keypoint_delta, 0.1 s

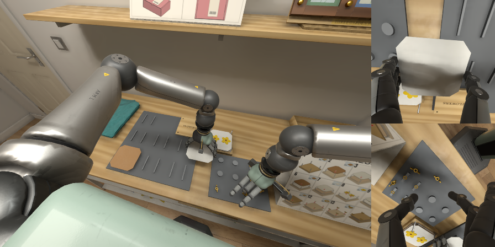R 276 589 180, 1 100 0, -81 1 -59, 63, tips 0 -41 145, 23 102 129, 0 39 147, -23 101 131. L 77 608 361, 0 100 0, -97 0 25, 126, tips 0 73 145, 23 -76 146, 0 -76 146, -23 -76 146. Base. Head 19 49. Camera 691, 0 75 66, 100 0 0

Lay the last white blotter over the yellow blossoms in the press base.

R500500500504500503496500497t500500500i500500501m500500500r500503497 L540500532510501496493499503t500495502i500502501m500503501r500502501 B500500500
